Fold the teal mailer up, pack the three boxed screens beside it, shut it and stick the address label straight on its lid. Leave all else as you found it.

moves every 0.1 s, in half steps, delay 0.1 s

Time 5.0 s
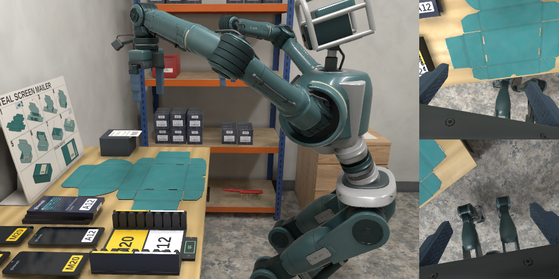C517 R516552595499600500538500593110e575510642 L457546500500600500539500592110e511515454

hold
R500496500 L500496500
R500488500e500488500 L500488500e500488500
R500478500e500476500 L500478500e500476500
R500468500e500466500 L500468500e500466500
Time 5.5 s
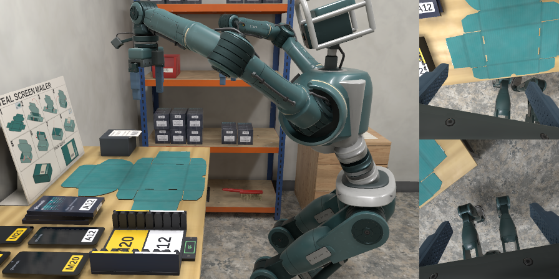C517 R516549595499600500538500593110e575507642 L456543500500600500538500592110e511513455

R500458500e500460500 L500458500e500460500
R500448500e501454498 L500448500e501454503
R500450500e501456498 L500450500e501456503
R500456500e500458500 L500456500e500458500
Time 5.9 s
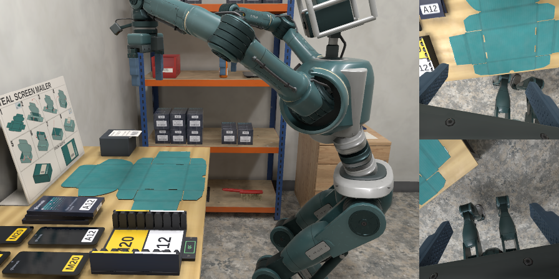C517 R516539595499600500538500593110e575498641 L457533500500600500539500592110e511503455

R500458500e500458500 L500458500e500458500
R500460500e500460500 L500460500e500460500
R500460500e500460500 L500460500e500460500
R500458500e500460500 L500458500e500458500
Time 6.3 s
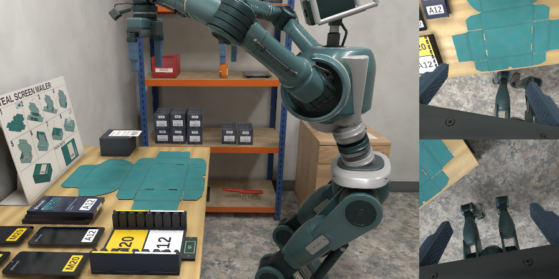C517 R516530595499600500538500593110e575489641 L457524500500600500539500592110e511494455

R500462500e500460500 L500462500e500460500
R500462500e500460500 L500460500e500460500
R500462500e500460500 L500462500e498462499
R500462500e500460500 L500462500e500462500
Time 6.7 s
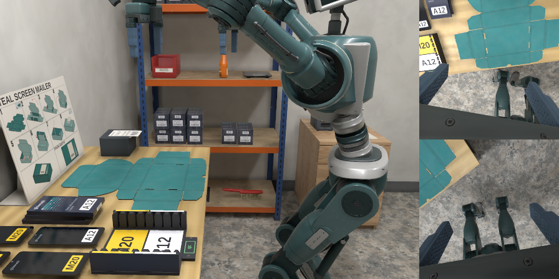C517 R516522595499600500538500593110e575482641 L457516500500600500539500592110e511488455

R500462500e500462500 L500462500e500462500
R500462500e499462502 L500462500e500462500
R500458500e500460500 L500460500e500460500
R500460500e500460500 L500462500e500460500
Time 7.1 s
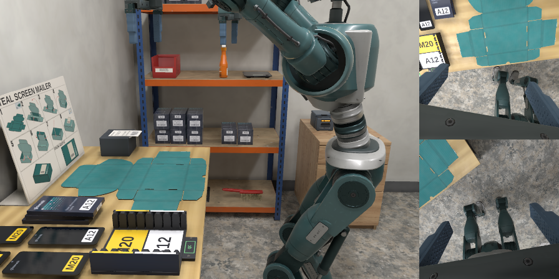C517 R516512595499600500538500593110e575471641 L457506500500600500539500592110e511477455

R500462500e500460500 L500462500e500460500
R500466500e499462502 L500464500e501460498
R500472500e498464504 L500470500e500464496
R500480500e499472502 L500480500e500474496
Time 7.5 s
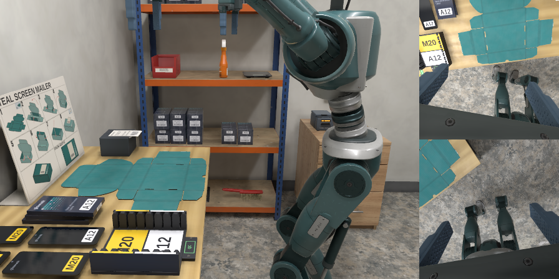C517 R516505595499600500538500593110e575463642 L457499500500600500538500592110e511468455

L500492500
hold
R500498500
hold
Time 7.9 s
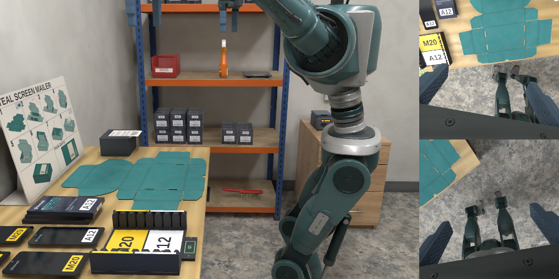C517 R516504595499600500538500593110e575461642 L456498500500600500538500592110e511467454

hold
B500500501
B501503509
B502507524
B502512540
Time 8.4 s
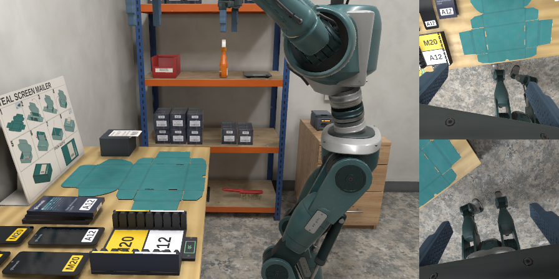C517 R515504594499600500536500593110e571461640 L457497498500600500537500593110e513467451

B503516553
B504519563
B504520567
B504520566
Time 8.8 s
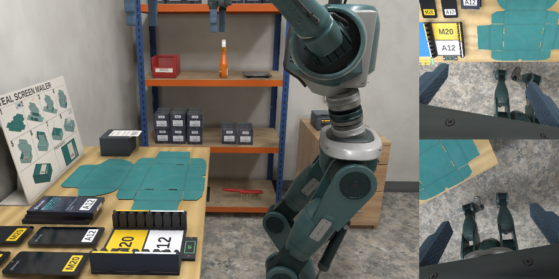C517 R502504572499600500520500598110e548461626 L461498467500600500521500598110e525467429

B503518560
B503515550
B502511538
B501506522
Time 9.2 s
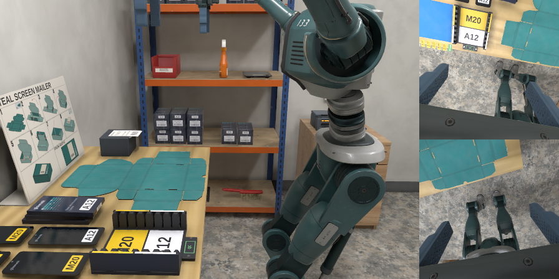C517 R494504547499600500503500600110e531461610 L471498437500600500504500600110e539467413

hold
hold
hold
hold
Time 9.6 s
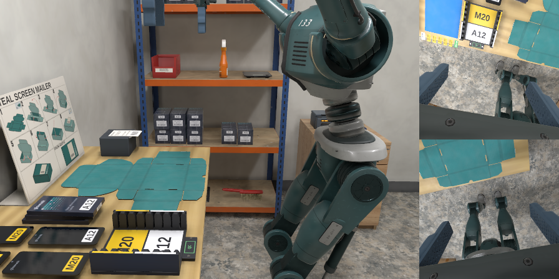C517 R493504545499600500501500600110e530461609 L473498434500600500501500600110e540467412

hold
hold
hold
R500500500500546500500 L500500500500454500500
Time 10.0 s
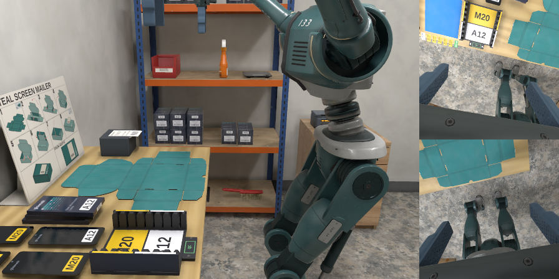C517 R493504544499600500501500600110e530461609 L473498434500600500501500600110e540467412

R500500500500592500500e518478495 L500500500500408500500
R500500500500608500500 L500500500500392500500
R500500500500608500500e522472490 L500500500500392500500e508484508
R500500500500608500500 L500500500500392500500
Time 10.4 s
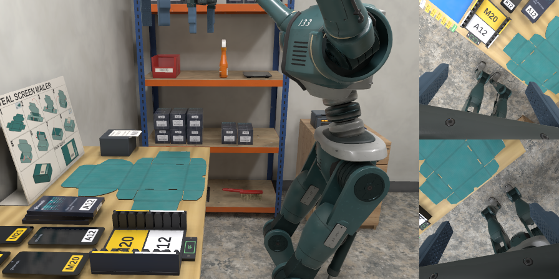C517 R493504544499600500560500580110e534456608 L473498434500600500441500581110e541465413

R500498500500608500500e525472487 L501498498500392500500
R500500500500608500500 L500500500500392500500
R500500500500608500500e527472483 L500500500500390500500e502498501
R500500500500608500500 L500500500500392500500
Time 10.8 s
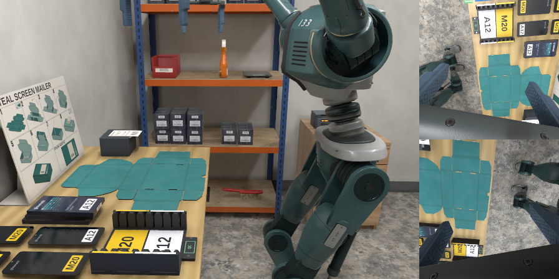C517 R493504544500600500599500510110e539450604 L473498434500600500401500512110e542463414

R500498500500608500500e515486491 L500500500500392500500e499504497
R500498500500608500500e502500501 L500500500500392500500
R500500500500610500500e498504504 L500500500500392500500e499504497
R500502500500610500500e499500502 L500498500500392500500
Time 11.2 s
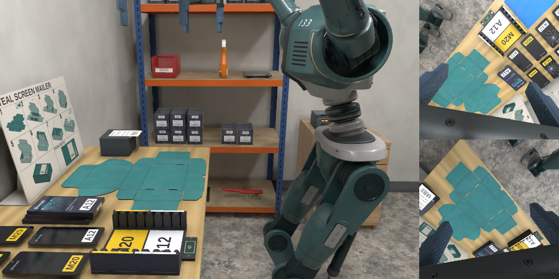C517 R493503544500600500575500434110e541449603 L473498434500600500423500436110e542463414

R496504498498602499500e497502503 L496502505502398501500
R483518495489570495500 L472502536513434499500
R467534490477540492500 L446506568524470500500
R457544488471526492500 L433512580530488500500
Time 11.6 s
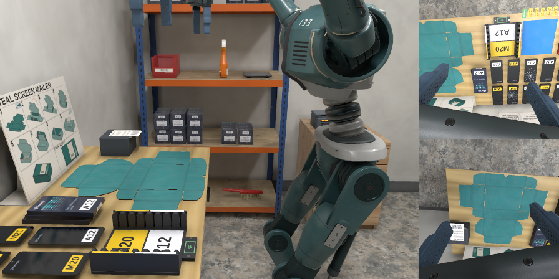C517 R492505544500600496525496403110e539450604 L471498437499600505472504404110e540462416

R457544488471522492500 L438518573532490501500
R461542485472522494500 L452530551530484500500
R461540483472522494500 L464546532529478499500
R461540485471522492500 L471556518529474497500e489546471
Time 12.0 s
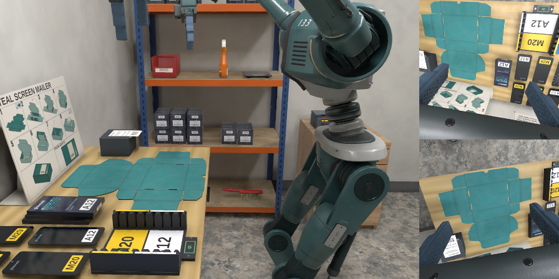C517 R481516540504596472504471404110e532460610 L457503453498596529484529406110e529469421

R460540487471522492500 L475558513528474497500e493550466
R460542491470524494500 L476560509526474496500
R461544499472524494500 L479560508525472498500
R464546502475524493500 L480560507525472498500
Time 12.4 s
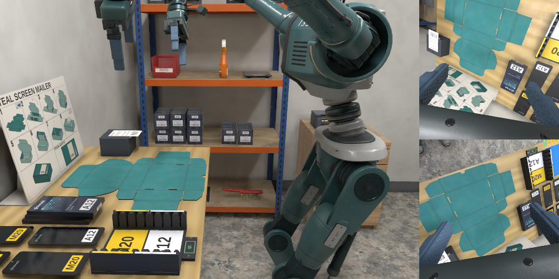C517 R474524538503588453488454412110e528467614 L451515456494589545501545411110e528477416

R465546505475526493500 L481562505526472496500
R468548508475526493500 L482562505526472496500
R469552511475528493500 L482560507523472497500
R470552513476528494500 L483558508523472497500
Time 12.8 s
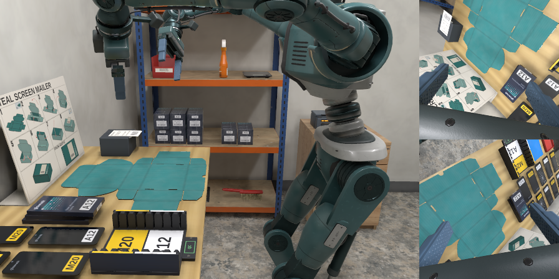C517 R466534539497577437469439427110e526478620 L447528457485579559521561424110e529486410

R472550514476528494500 L484560506524472495500
R472550514476528494500 L485560504524470495500
R475552513479530493500 L485558504523470497500
R477552514479530493500 L487556505523470497500e508528486
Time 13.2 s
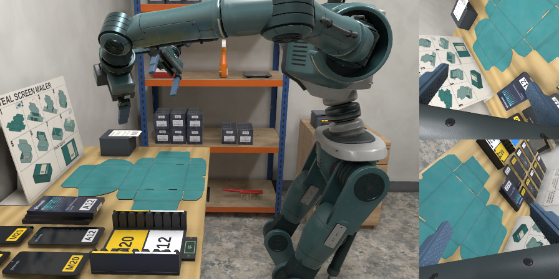C517 R459547542484563424450429451110e526492628 L443543459472567569539573445110e531497404

R478550515479530493500 L489558506524470495500e507532488
R479548513479530493500 L489556506522470494500
R480548511479530493500 L489554506521470496500
R482548512481532494500 L491552507521470496500
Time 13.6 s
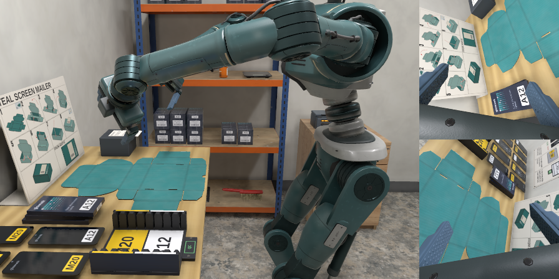C517 R454556545472554420439426472110e527500631 L440553460460557572551579465110e532502403

R482546512481532494500 L492552508521470496500
R484542511481532494500 L494550508520468493500
R487538510483532493497 L496546509518468493500
R488536508486534492500 L498542510518468493500
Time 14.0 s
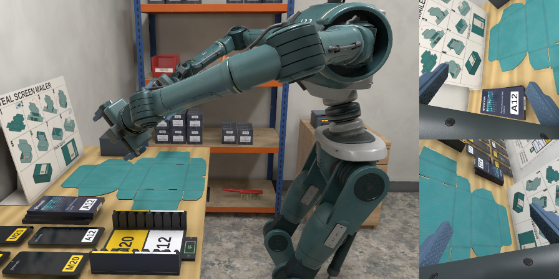C517 R450567547453543423431428502110e530515634 L438566462444547568560580495110e535512401

R489532506487534490490 L498540510518468493491
R492528503487532490500 L497536512517468492500
R492524503490534489490 L497532512515468491485
R492520503490534487500 L499526513514468488500
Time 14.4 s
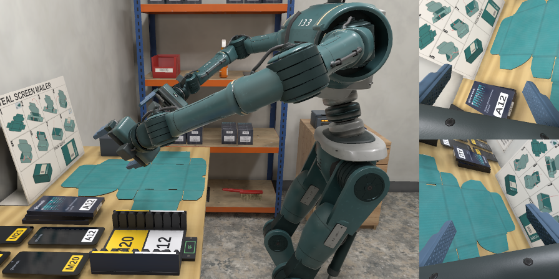C517 R448573549440540431429433524100e531521635 L437573464432542560563576517101e536519401

R493516501490534487488 L500522515514468487488
R496512500493534486500 L500518515513468486500
R497508501494534484489 L500512515511468485488
R497506503494532484500 L500508515509468484500
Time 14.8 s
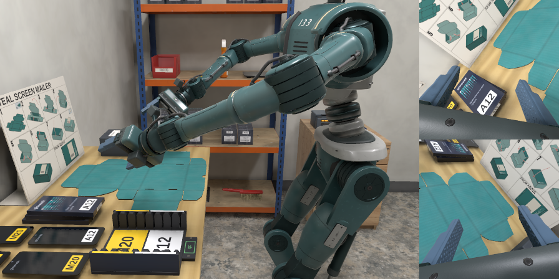C517 R446577549428542445432443546079e530524633 L437578467423544547563567540080e535523402

R496508505495532482489 L500504515510468482489
R494510504495532481500 L503502514508468482500
R496508505495530481489 L503502512508470482489
R497508507495530481500 L502500512509470480500
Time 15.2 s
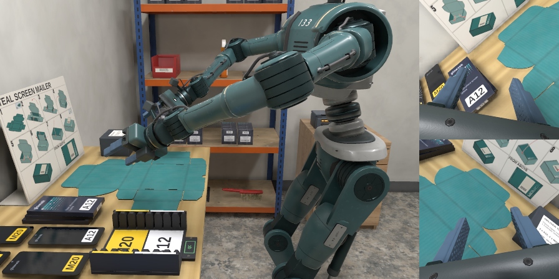C517 R446578550422550462439454565060e526522630 L437580470420551531558555560060e530521405

R496504509494530478489 L502500512510470478488
R493502510494530478500 L502500512508470477500
R494502513495530476489 L501502507508472477489
R496506514495528476500 L502506505508472477500
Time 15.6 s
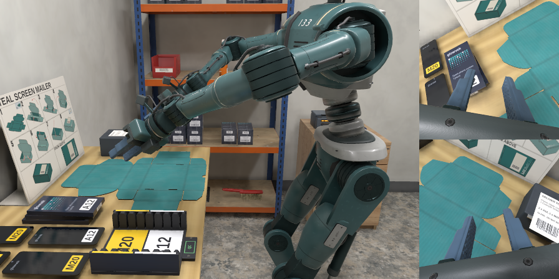C517 R445580552424561477449466579040e522520626 L438580473423562517551541576040e525519410

R495512515495528476489 L505512504508472477489
R497520516495528476500 L505518504508474475500
R498522519496526474489 L505524504508474475489
R498524519494526473500 L507526503509474474500
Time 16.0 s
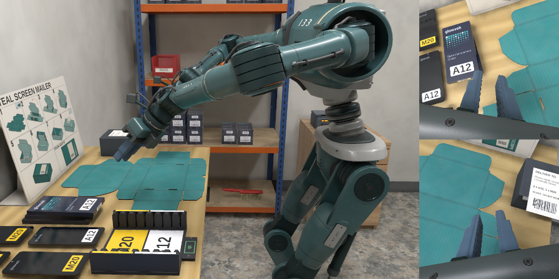C517 R444583555435575491464480591016e518519621 L438583474435576506538526589016e519518417

R498522521494526473495 L508524501509474474495
R501524522494526473500 L508522501508474475500
R502522525493526475495 L510522502509476474495
R502522525491526474500 L511522500509476474500
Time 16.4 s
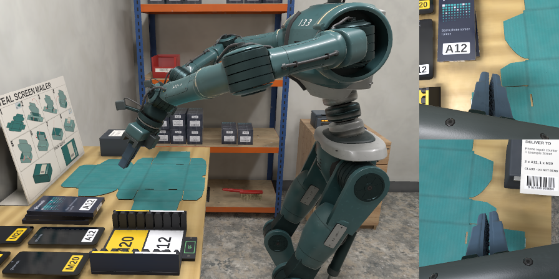C517 R444587559448586498477489597004e517519618 L440588474448585501526515596003e517519420

R502522525492524473500e491500485 L510520498509476474500
R504520526492524473500 L512520498509476474500
R504522526493522475500 L509524500508476475500
R499550517496516483500 L503550499505484483500e491520526
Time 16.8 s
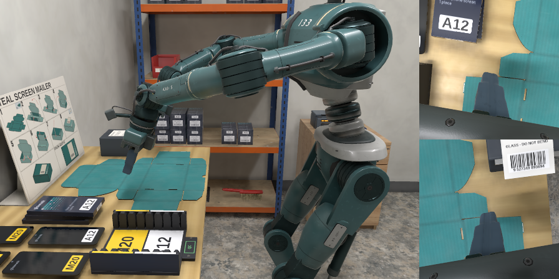C517 R444593566469595500497499600000e515521615 L442593474469595500508502600000e513522427

R492574509499508493500 L496572500503494493500e488530532
R492554503 L494554499501498498500e496524520
R497518501
L500498500
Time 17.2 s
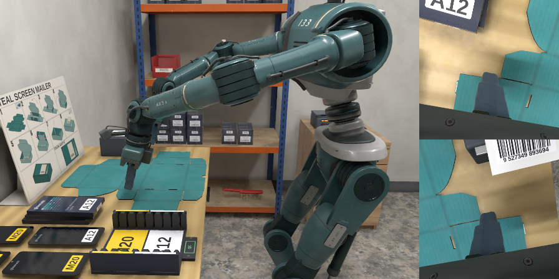C517 R443604568475597501502500600000e514526611 L442604474475597501502500600000e512526431

R500498500500500500500
hold
hold
R502522501 L497518503
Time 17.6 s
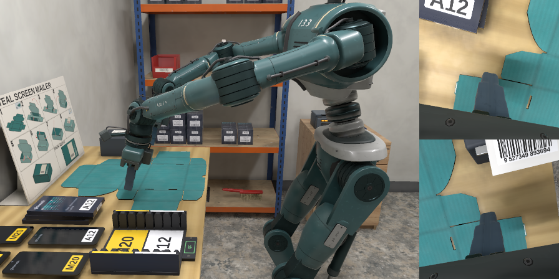C517 R443604567474597501502500600000e514526611 L442604474474597501502500600000e512526431

R501544503 L493536506
R501548503 L495544507
R500536500 L497536503
R501530498 L500530500
